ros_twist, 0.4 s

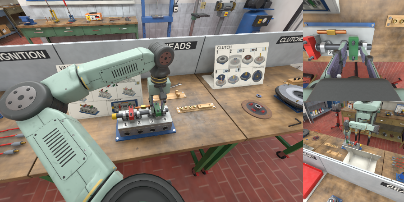R 603 -107 145, 0 1 -100, -1 -100 -1, 37. Base. Head -10 44. Camera 237 -14 544, 71 -12 -69, -17 -98 0

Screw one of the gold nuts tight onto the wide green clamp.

twist: {linear: {x: 0.029, y: -0.063, z: 0.080}, angular: {x: 0.00, y: 0.00, z: 0.45}}
gripper: {position: 0.037}
cmd_vel: {linear: {x: 0.000, y: 0.000}, angular: {z: 0.000}}
head: {pan: 0.00, tilt: 0.00}
